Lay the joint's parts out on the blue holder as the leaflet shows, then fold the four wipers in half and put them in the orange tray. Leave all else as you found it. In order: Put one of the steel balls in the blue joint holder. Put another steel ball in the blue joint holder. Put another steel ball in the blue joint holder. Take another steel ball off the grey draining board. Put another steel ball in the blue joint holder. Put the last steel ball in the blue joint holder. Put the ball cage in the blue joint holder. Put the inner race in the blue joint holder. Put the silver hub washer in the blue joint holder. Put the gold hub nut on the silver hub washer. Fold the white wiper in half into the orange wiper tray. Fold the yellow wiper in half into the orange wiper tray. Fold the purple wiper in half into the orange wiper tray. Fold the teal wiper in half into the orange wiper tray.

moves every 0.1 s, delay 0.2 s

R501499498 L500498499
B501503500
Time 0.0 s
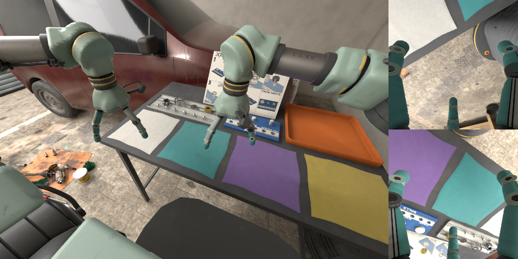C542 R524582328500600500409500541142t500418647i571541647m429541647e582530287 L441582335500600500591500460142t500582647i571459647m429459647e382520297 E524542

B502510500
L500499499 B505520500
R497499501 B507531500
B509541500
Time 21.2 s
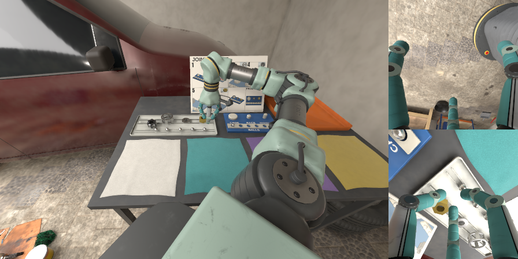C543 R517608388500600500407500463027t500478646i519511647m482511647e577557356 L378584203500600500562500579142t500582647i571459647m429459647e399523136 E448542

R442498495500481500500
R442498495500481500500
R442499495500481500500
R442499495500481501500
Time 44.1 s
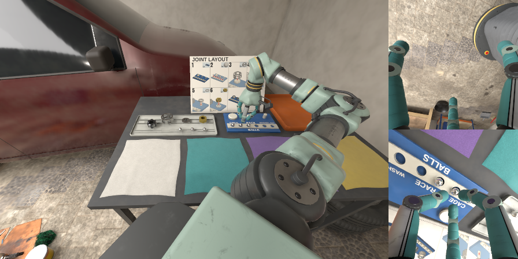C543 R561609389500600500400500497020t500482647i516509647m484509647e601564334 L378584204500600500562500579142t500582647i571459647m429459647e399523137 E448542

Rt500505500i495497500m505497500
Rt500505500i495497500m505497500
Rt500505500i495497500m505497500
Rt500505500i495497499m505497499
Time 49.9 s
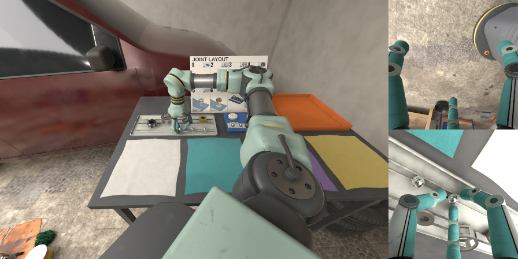C543 R483621384500600500400500497027t500479646i519511647m481511646e551556366 L378584203500600500562500579142t500582647i571459647m429459647e400523136 E448542

Rt500504500i495497500m504497500
Rt500504500m504497500
Rt500504500i498499500m504498500
Rt500499500i500500499m504498500
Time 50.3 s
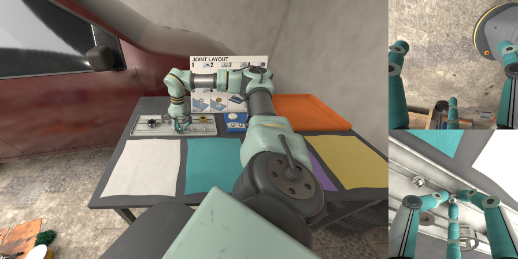C543 R483621384500600500400500497018t500483646i514508647m485508647e551556366 L378584203500600500562500579142t500582647i571459647m429459647e400523136 E448542

Rt500501499i496498498m502499499
Rt500505498i491495496m506496496
Rt500508497i488493494m510494494
Rt500509496i488493494m510494494
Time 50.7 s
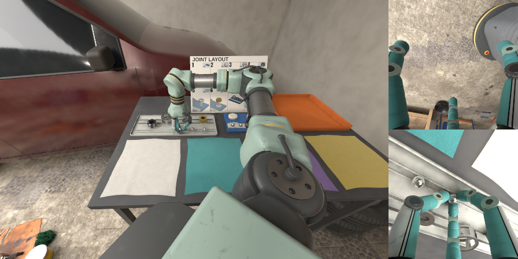C543 R483621384500600500400500497015t500484646i514508647m488507647e551556366 L378584203500600500562500579142t500582647i571459647m429459647e400523136 E448542

hold
hold
R501492500i488493494
R501483499
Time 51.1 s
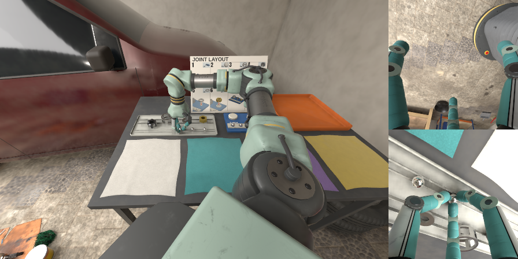C543 R483621384500600500400500497013t500485646i513507647m488506646e551556366 L378584203500600500562500579142t500582647i571459647m429459647e400523136 E448542

R502471500
R505464499
R518468500t500505498i492494496m507497497
R534478501
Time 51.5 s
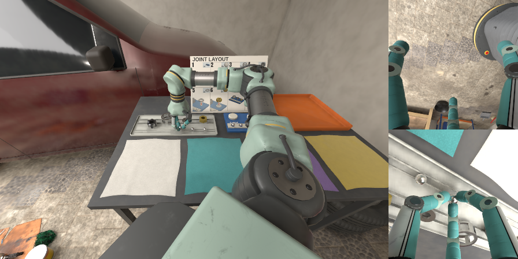C543 R483618384500600500400500497012t500485646i512507647m488506646e552554366 L378583203500600500562500579142t500582647i571459647m429459647e400523136 E448542

R548489502
R555495502
R558498503
R559498503
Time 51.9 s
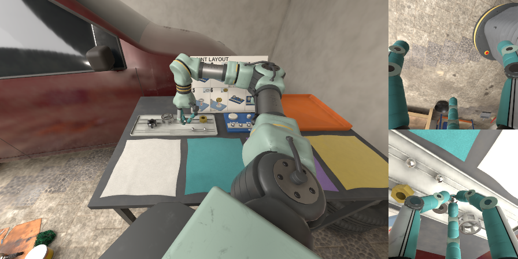C542 R489605382500600500400500497013t500485646i513507647m488506646e559548361 L378579201500600500562500579142t500582647i571459647m429459647e400518133 E448542

R559499502
R559499502
R559499502t500507497i491494495m508496496
R559498502
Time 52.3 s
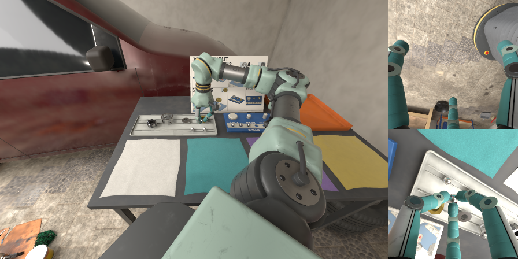C543 R511608386499600500400499497013t500485646i513507647m488506646e575556357 L378583203500600500562500579142t500582647i571459647m429459647e400523136 E448542

R558498503i491493495
R558499502e529513474
R558499502e529512473
R559499502i490493495e526510474
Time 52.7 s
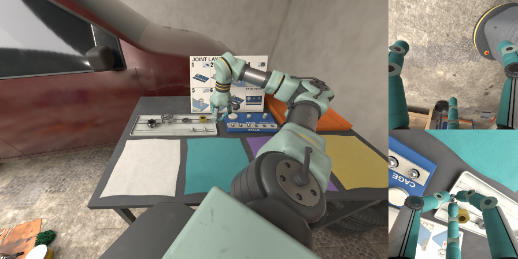C543 R531608387499600500400499497013t500485646i513507647m488506646e588560347 L378583203500600500562500579142t500582647i571459647m429459647e399523136 E448542

R559499502i490493494m509495495e524507474
R559498502e523505473
R558498502t500508497
R556498503
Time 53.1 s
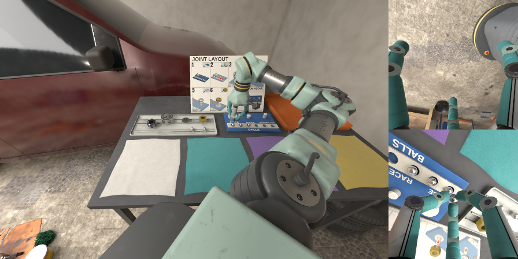C543 R548608388499600500400499497013t500485646i513507647m489506646e598563338 L378583204500600500562500579142t500582647i571459647m429459647e399522137 E448542

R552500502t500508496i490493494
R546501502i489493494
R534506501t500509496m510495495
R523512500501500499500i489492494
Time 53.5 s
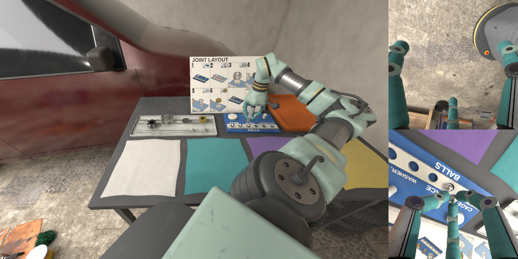C543 R569609389499600500400499497012t500485646i513507647m489506646e604565330 L378584204500600500562500579142t500582647i571459647m429459647e399523137 E448542

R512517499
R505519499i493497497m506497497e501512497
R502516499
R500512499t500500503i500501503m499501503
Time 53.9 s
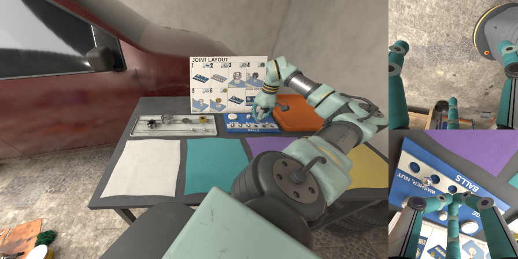C543 R578612390500600500400500497000t500491644i507502644m494503644e607565326 L378584204500600500562500579142t500582647i571459647m429459647e399523137 E448542

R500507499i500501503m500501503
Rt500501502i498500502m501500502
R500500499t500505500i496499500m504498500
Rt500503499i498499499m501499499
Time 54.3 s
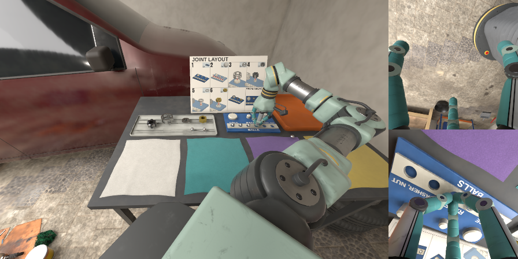C543 R579617390500600500400500497002t500490646i507503647m493504646e607568326 L378584204500600500562500579142t500582647i571459647m429459647e399523137 E448542

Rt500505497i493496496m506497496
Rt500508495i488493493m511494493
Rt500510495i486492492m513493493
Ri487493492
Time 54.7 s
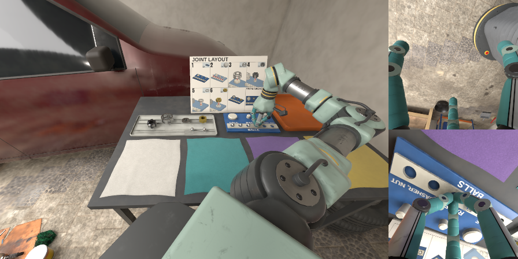C543 R579617390500600500400500497000t500492647i507504648m493504647e607568326 L378584204500600500562500579142t500582647i571459647m429459647e399523137 E448542

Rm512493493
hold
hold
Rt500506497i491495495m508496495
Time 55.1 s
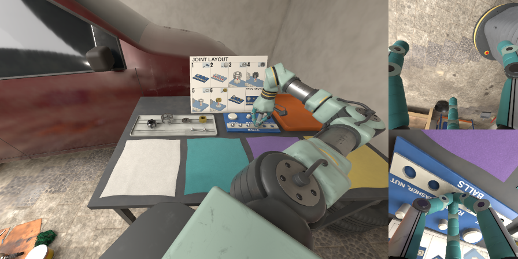C543 R579618390500600500400500497000t500493646i506503647m494503647e607568326 L378584204500600500562500579142t500582647i571459647m429459647e399523137 E448542

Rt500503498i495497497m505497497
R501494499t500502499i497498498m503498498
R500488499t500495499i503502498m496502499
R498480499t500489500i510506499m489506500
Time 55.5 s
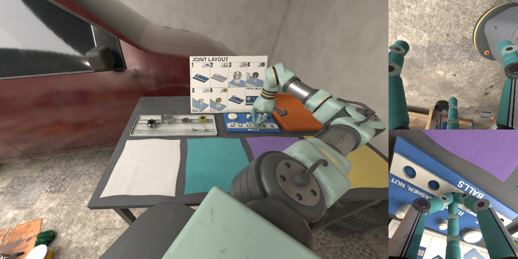C543 R579618390500600500400500497000t500492647i506503647m494503647e607568326 L378584204500600500562500579142t500582647i571459647m429459647e399523137 E448542

R495474499t500487500i512507500m488507500
R484475497
R470482496
R456490496t500499500i502502500
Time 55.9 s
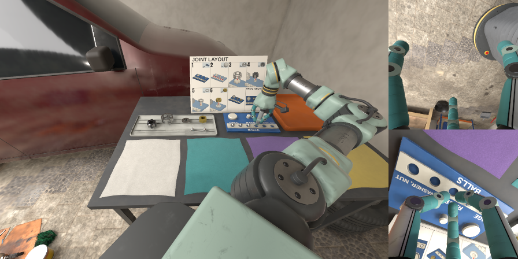C543 R578614390500600500400500497011t500485646i511506646m488506646e606565326 L378584204500600500562500579142t500582647i571459647m429459647e399523137 E448542

R448496496
R445498496e482504523
R445499495
R445498495
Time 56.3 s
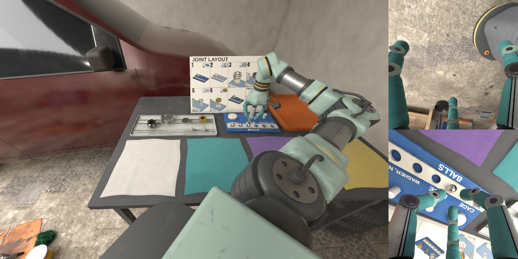C543 R566608389501600500400501497027t500478647i518511647m481510647e603564331 L377584204500600500562500579142t500582647i571459647m429459647e399523137 E448542

R445498495
R445498495
R445498495
R445498495
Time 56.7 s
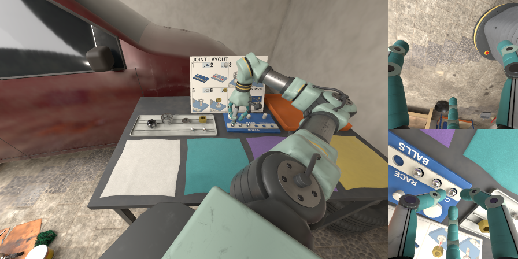C543 R547608388501600500400501497027t500478647i519511647m481510647e596564340 L378584204500600500562500579142t500582647i571459647m429459647e399523137 E448542

R445498495
R445499495
R445499495
R445499495
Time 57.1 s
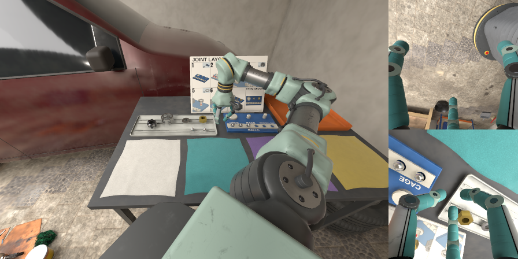C543 R529608386501600500400501497027t500478647i519511647m481510647e587560349 L378584204500600500562500579142t500582647i571459647m429459647e399523137 E448542

R445499495
R450501495
R458504496
R471510497
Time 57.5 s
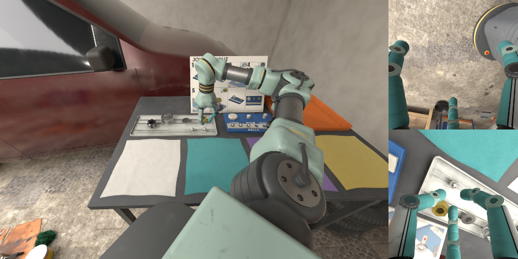C543 R510608385501600500400501497027t500478647i519511647m481510647e574555357 L378584203500600500562500579142t500582647i571459647m429459647e399523136 E448542

R484514498
R493514499
hold
hold
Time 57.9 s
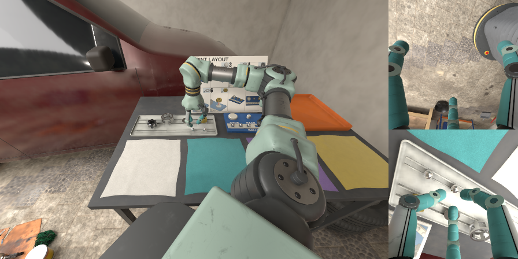C543 R499611384501600500400501497027t500478647i519511647m481510647e565554362 L378584203500600500562500579142t500582647i571459647m429459647e400523136 E448542

hold
hold
R501504499
R502510499e498499500
R502515499
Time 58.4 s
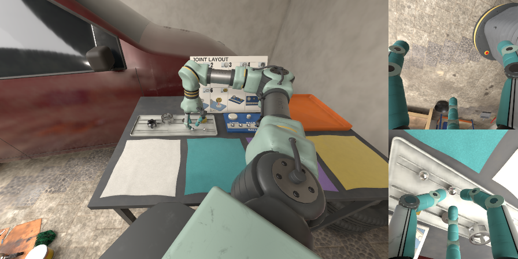C543 R498614384500600500400500497027t500478647i519511647m481510647e565555362 L378584203500600500562500579142t500582647i571459647m429459647e400523136 E448542

R501515499
R501513499499500501500
R501511499
R501507500
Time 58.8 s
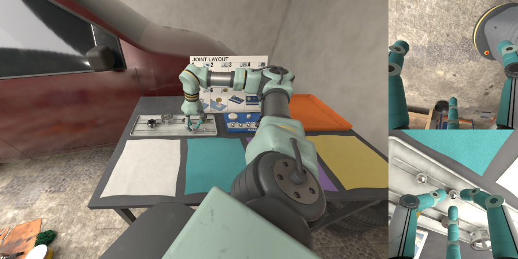C543 R498618384500600500400500497027t500478647i519511647m481510647e565555362 L378584203500600500562500579142t500582647i571459647m429459647e400523136 E448542

hold
hold
hold
Rt500504500i496498500m504498500
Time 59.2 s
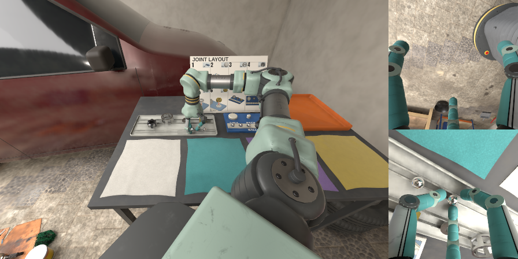C543 R498621384500600499400500497027t500478647i519511647m481510647e565556362 L378584203500600500562500579142t500582647i571459647m429459647e400523136 E448542

Rt500505500i496497500m505498500
Rt500505500i496497500
Rt500506500i495497500m505498500
Rt500506500i495497500m505497500
Rt500506500i495497500
